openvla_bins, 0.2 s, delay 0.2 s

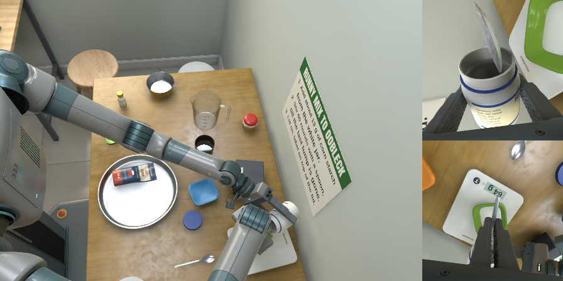R 124 307 1067, 7 41 91, -58 -73 37, 5. L 255 279 1163, 75 65 11, -43 35 83, 77. Base. Camera 1237, 6 -50 -87

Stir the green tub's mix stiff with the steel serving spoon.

140 124 138 131 132 126 0 128 128 128 128 128 128 132 128 128 128
